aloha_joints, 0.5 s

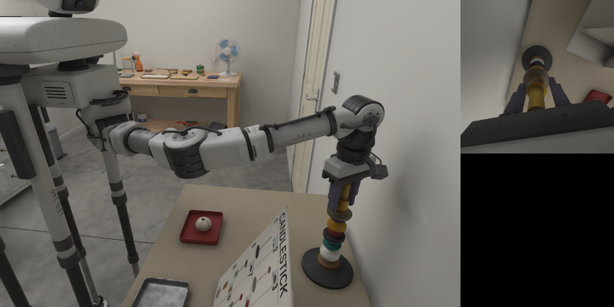R joints 38 96 -78 56 88 -103 -106, 887 -122 224, 0 0 -100, -83 -55 0, 46. Torso joints 663. Base. Camera 695 -685 617, -13 89 -44, 99 14 0
[0.669, 1.672, -1.364, 0.972, 1.535, -1.798, -1.850, 0.42, 0.663, 0.000, 0.000, 0.000]

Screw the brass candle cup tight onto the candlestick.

[0.665, 1.671, -1.361, 0.963, 1.534, -1.801, -1.797, 0.00, 0.663, 0.000, 0.000, 0.000]
